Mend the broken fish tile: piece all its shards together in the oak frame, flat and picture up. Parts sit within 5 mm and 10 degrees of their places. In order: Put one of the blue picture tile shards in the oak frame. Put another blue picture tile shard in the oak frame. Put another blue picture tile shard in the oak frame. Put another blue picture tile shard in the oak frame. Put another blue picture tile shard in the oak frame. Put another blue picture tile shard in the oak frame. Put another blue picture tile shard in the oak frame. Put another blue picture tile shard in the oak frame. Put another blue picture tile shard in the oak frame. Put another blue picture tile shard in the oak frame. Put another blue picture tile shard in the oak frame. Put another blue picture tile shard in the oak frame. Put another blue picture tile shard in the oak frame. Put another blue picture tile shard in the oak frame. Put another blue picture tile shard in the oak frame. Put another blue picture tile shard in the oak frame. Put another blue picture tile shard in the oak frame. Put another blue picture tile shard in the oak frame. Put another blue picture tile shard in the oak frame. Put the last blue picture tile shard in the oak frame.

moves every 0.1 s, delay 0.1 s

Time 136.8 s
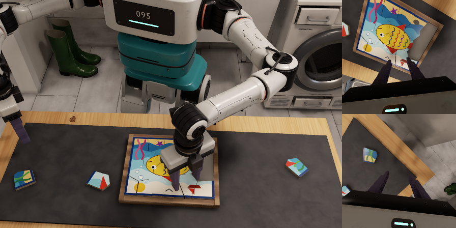C550 R386712415499600499450500587073e368659485 L511711367500600502590499543055e570650414

R483500516501510499500 L499501463498523500500
R488500511500507500500 L500500473499517500500
R491500507500504500500 L500500482499511500500
R495500504501502500500 L500500490498506500500
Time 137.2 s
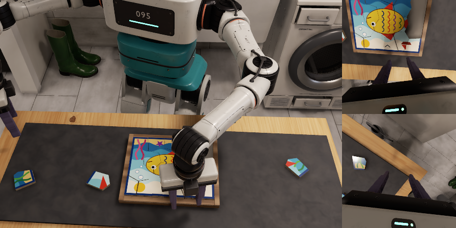C550 R379712421500600499462501592073e364660493 L511711353500600501599500513055e558651411

R498500502 L499500495499503500500
R500500501
hold
hold
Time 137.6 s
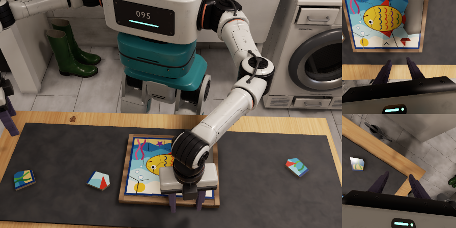C550 R378712422500600500463500593073e363660494 L510712351500600501600500509055e555651410

hold
B500500503
B500500513
B500500527
R501500499 L502501500 B500500540
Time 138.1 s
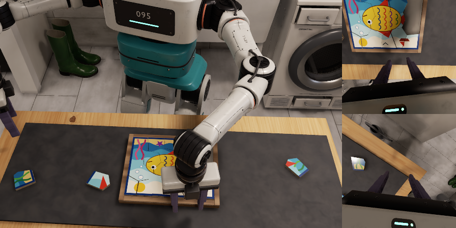C550 R379712420500600500462500592073e364660492 L513711351500600500599500510055e557651411

R502500499 B500500551
L502500500 B500500560
B500500566
B500500570
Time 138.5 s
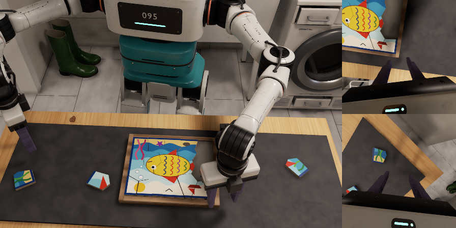C550 R396712404500600500448500585073e369660472 L539712356500600500597500525055e573651422

R500499499 B500500572
B500500570
R500500500 B500500565
B500500558
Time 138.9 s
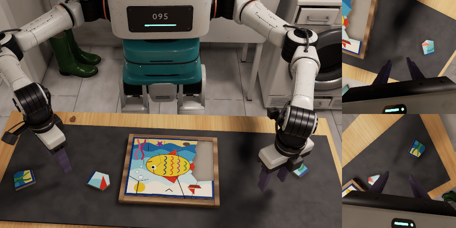C550 R424711385500600500430500572073e383659446 L574712370500600500589500546055e593651442

B500500549
B500500537
L499500500 B500500524
R499500500 B500500511
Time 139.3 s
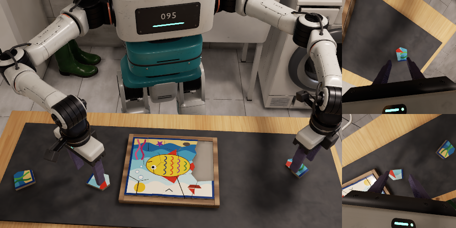C550 R446712376499600500420499560073e396660429 L596712384499600500581500559055e603651459

R498500501 L498500499
hold
hold
hold
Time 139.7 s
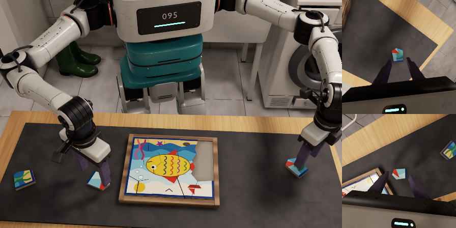C550 R448712375500600500419500559073e397660428 L598712386500600500579500561055e604651460

R498512501
R496525501500501500500
R497526501
R499520500
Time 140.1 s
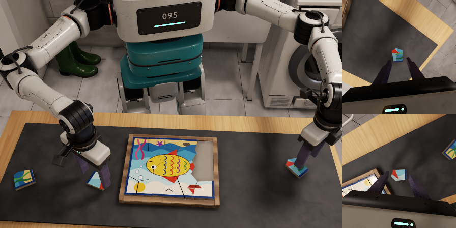C550 R447717376500600500419500559073e396662429 L598712386500600500579500561055e604651460

R500513500
R500507500500500500482
R500503500
hold
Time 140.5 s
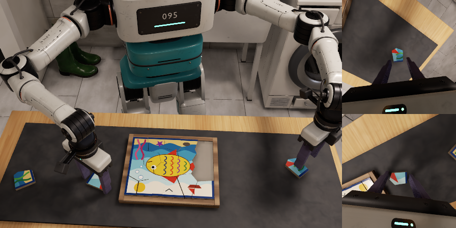C550 R447723376500600500420500559073e395664429 L598712386500600500579500561055e604651460

hold
hold
hold
R500498500
R500490500500500500490
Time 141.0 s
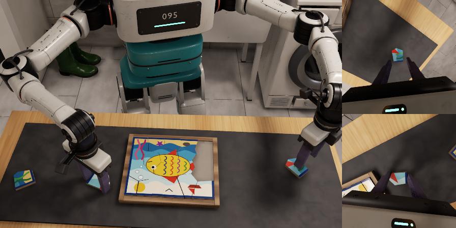C550 R447724376500600500420500559062e396664429 L598712386500600500579500561055e604651460

R501482500500499500500 L500501500
R504477501500496500500
R507476501500491500500 L500501500
R514481501500482500500 L500502500
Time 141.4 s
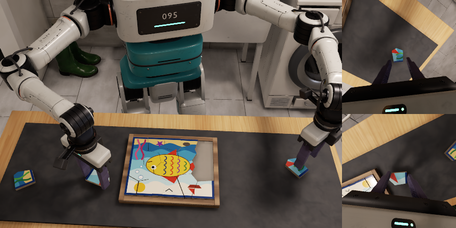C550 R448717376500600500418500557062e396662429 L598712386500600500579500561055e604651460

R520489502500475500500
R523495502500470500500 L500502500
R525498502500467500500
R527500503500467499500 L500501500
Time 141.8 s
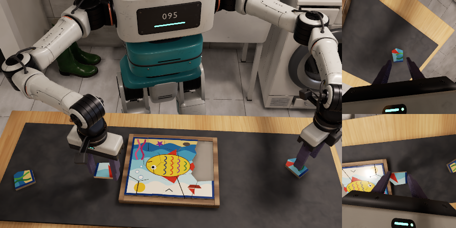C550 R456711376500600500403500524062e402660426 L598713386500600500579500561055e604651460

R527500503500467499500 L500502500
R526500503500466500500
R527500503500466500500 L500502500
R527500503500466500500
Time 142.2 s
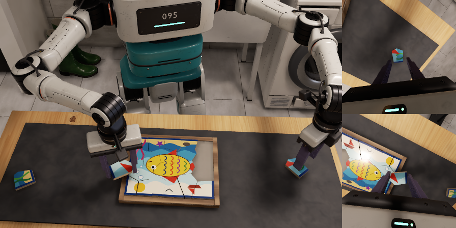C550 R468711378500600500404500472062e409659422 L598713386500600500579500561055e604651461

R527500502499466499500 L500502500
R526500502499466499500
R526500503500466500500 L499501500
R527500503500466500500 L500502499
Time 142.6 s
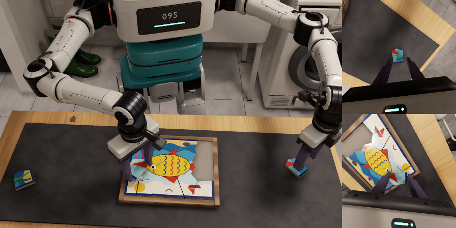C550 R480711379500600500431500427062e418659419 L598714386500600500579500561055e604652460

R527500503500466500500 L500502499
R527499503500466500500 L500501500
R527499503500466499500 L499501500
R527500503499466499500 L500502500
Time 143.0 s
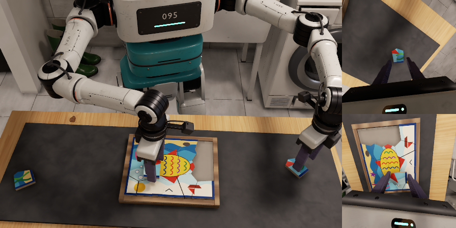C550 R492711380500600500478500403062e429658417 L598715386500600500579500561055e604652460

R527500502499466500500 L500502500
R526500502500466500500 L500502500
R526500503500466500500
R526500503499466500500 L500501500
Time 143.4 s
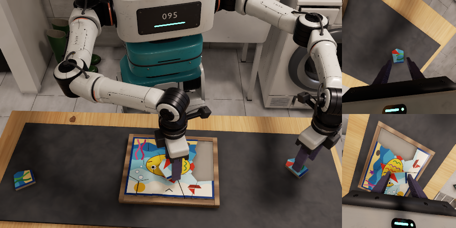C550 R504711381500600500530500405062e439657417 L598715386500600500579500561055e604653460

R527500503499466500500 L500502500
R527501503500466500500
R526502502500466500500 L500502500
R523503502500470500500 L500502500
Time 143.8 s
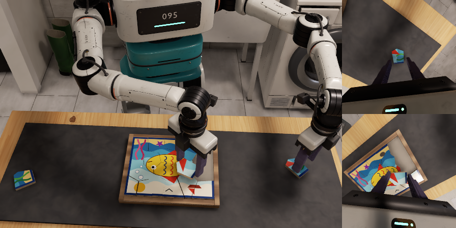C550 R516711382500600500574500433062e451655418 L598716386500600500579500561055e604653460

R520505502499475500500 L500502500
R515506501499481499500
R509506501500488499500
R505504501500494500500 L499501500
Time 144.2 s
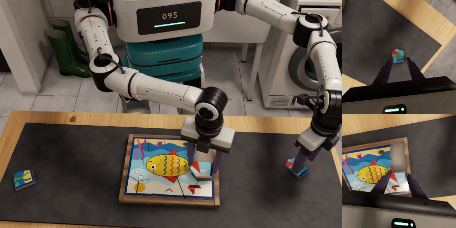C550 R525713383500600500594500467062e460655420 L598717386500600500579500561055e604653460

R502502500500497500500
R501501500
hold
hold
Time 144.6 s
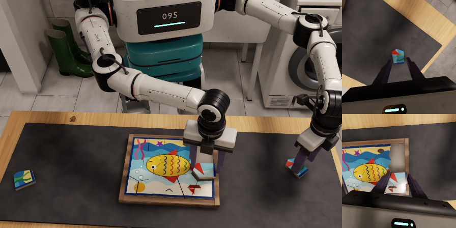C550 R526715383500600500596500473062e462656421 L598717386500600500579500561055e604653460

hold
R500504500 L500506500500501500500
R499509500 L499513500
R497507499500499501500 L499514499
R496503498 L500511500
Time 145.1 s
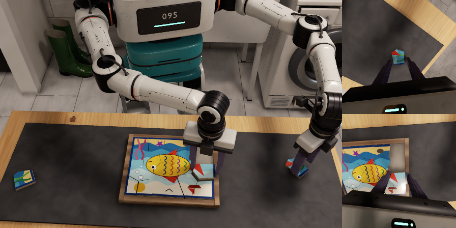C550 R526717383500600500596500473062e461657421 L598720386500600500580500560055e604655460

R498501499500500500500 L500506500
R500501500500500500510 L500503500500500500481
R500500500500500500505
L500501500
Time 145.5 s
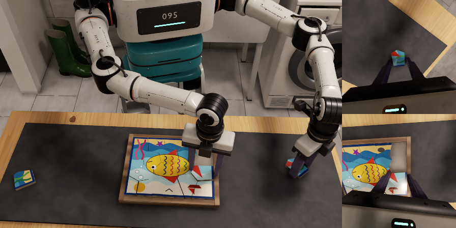C550 R525718383500600500597500474062e461657421 L598723386500600500580500560055e604656460

hold
hold
hold
L500499500
R500495500 L500491500500500500490
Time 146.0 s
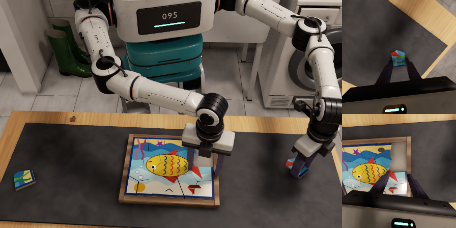C550 R525718383500600500596500474067e461657420 L598723386500600500580500560043e604656460

R499491500500501500497 L499482500
R493489501500504500500 L496476501499498500500
R483490500500509500500 L492475501500497500500
R469493499500516500500 L485481501500495500500
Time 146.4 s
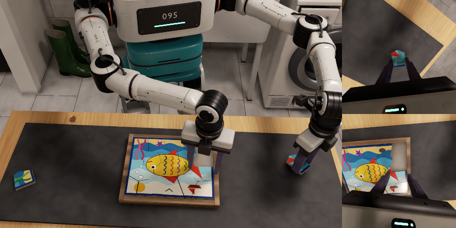C550 R524715383500600500596500471064e459656420 L597717386500600500579500561043e605653461

R458497499500523500500 L478489501500492500500
R449499500501528500500 L473495502500490500500
R443499500501530500500 L470498503501489500500
R441500499501531500500 L470500503501489500500
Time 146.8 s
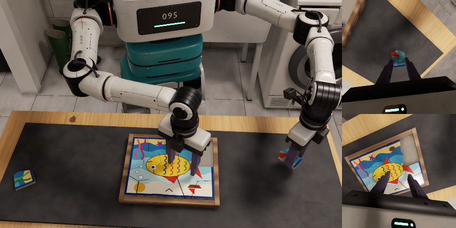C550 R506712382500600500581500441064e440656417 L588711386500600500572500570043e603651460

R441501499501532500500 L470500502500490501500
R442500500501532500500 L470500502500490501500
R442500500501531500500 L471500503500489500500
R442500499501531501500 L470500503500489500500
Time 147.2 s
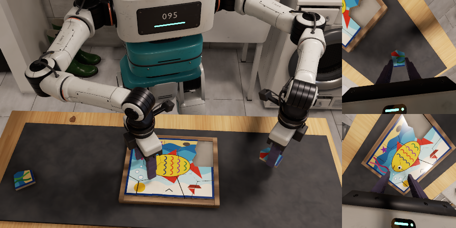C550 R480712382501600500544499410064e416658420 L574711388500600500559500581043e601650458

R442500499501532501500 L470500502500489501500
R442500500500532500500 L471500502500489501500
R442500500500531500500 L470500502500489500500
R442500499501531501500 L470499502500489500500
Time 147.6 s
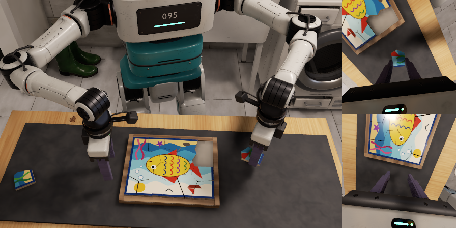C550 R454712383501600500496500400064e396659429 L561711389499600500544500590043e597650455

R442500499501531501500 L471500502500489500500
R442500499500531500500 L471500503500490500500
R442500499500531500500 L470500503500490500500
R442502499500531501500 L470500502500489501500
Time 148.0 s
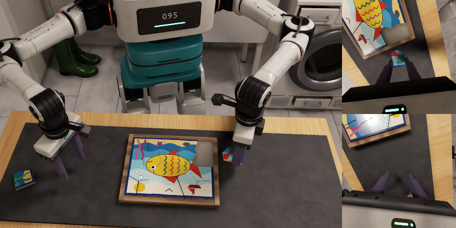C550 R428712382501600500449500414064e381660440 L548711390500600500528500596043e591650452

R443503499500531501500 L471502502500489501500
R449505499500528500500 L474504502500491500500
R457507500500523500500 L478506502500492500500
R468508500500516501500 L484506501500494500500
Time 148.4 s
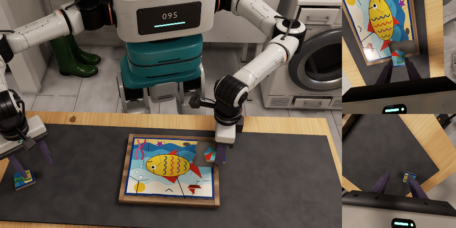C550 R403714382501600500416501446064e373660450 L535712391500600500513500599043e584650448

R480507499500511501500 L490506501500496500500
R489505499500506501500 L495504501
R495502500500502501500 L497502500
L499501500
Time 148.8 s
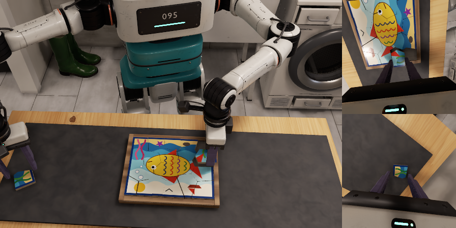C550 R393717382500600500407500463064e371660454 L530714392500600500506500600043e581651447

R500500500500500500500
hold
hold
R500508500 L500505499500499500500
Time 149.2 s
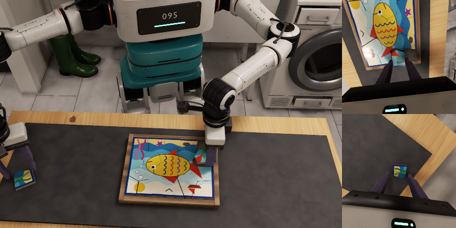C550 R392717382500600500407500464064e371660454 L530715392500600500506500600043e580651447

R500514500500501500500 L499509499
R500514500 L496507498500499500500
R500511500 L495503498
R500507500 L497501499
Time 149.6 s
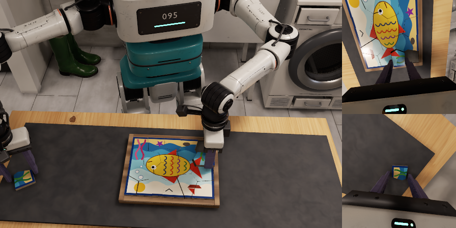C550 R392722382500600500406500465064e371661454 L528717391500600500504500600043e580652447

R500504500500500500482 L499501499500500500510
L500501500500500500505
L500500500
hold
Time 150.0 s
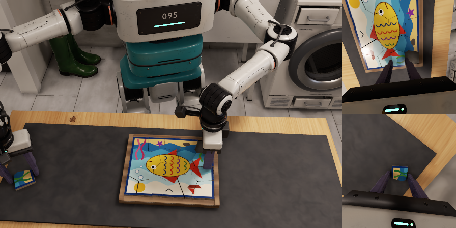C550 R392724382500600500406500465064e371662454 L528718391500600500504500600043e579653446

hold
hold
R500498500 L500499500
R500490500 L500495500
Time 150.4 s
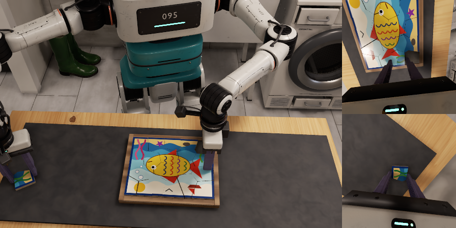C550 R392724382500600500406500465053e371662454 L528718391500600500504500600048e579653446

R502482500500499500490 L501490501
R508477501500498500500 L504486503e505490503
R516476503500496500500 L510484506e511487506
R530481505500493500500e504494493 L519487512e522493510
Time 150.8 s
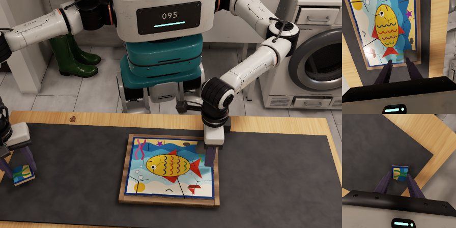C550 R395715383500600500407500463053e371660454 L529713392500600500504500600048e580650447

R543489508500491500500 L527492517e529496513
R552495509500489500500 L532497520e535499518
R557499510501487500500 L535500523e537502521
R558500510501487500500 L536500524e535500523
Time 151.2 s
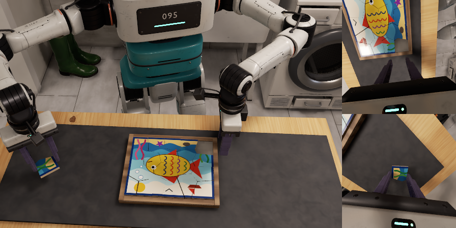C550 R415711386500600499414499449053e374659449 L542710400500600499504501600048e592648453

R559500510500487499500 L536500523
R559500511500487499500 L535500523
R558500511500487499500 L535500523
R558500510500487499500 L536500523
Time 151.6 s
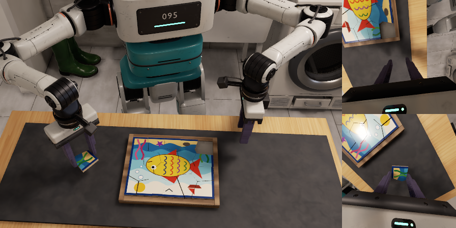C550 R441711390500600500426499432053e383660439 L558710410500600499504501600048e607648464

R558500510500487500500e535497474 L536500523
R558500510500487500500 L536500524
R558499510500487499500 L535500523
R558500510500487499500 L531500520
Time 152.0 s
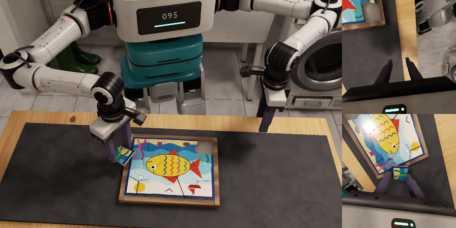C550 R467711395499600500442500419053e399659427 L574710420500600500504500600048e619650478

R558500510500487499500 L526500517
R559500510500487500500 L519500513
R559500510500487500500 L513500508
R558501510500487499500 L507500504
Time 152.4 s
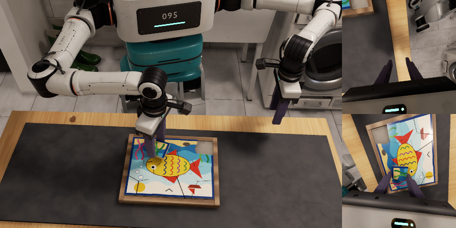C550 R494711399499600501459500409053e420659419 L585710427500600500504500600048e626651489

R556502510499487499500 L503500502
R551503509499488499500
R544505507499490499500
R531506505500493499500
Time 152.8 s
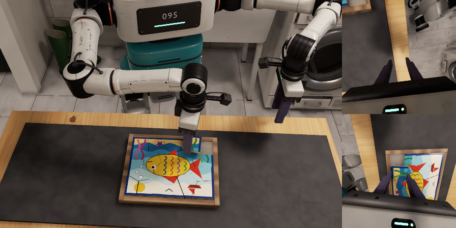C550 R518712403499600500478500403053e443658417 L586710428500600500504500600048e626652490

R520506503500496499500
R511504502500498499500
R505502501
hold
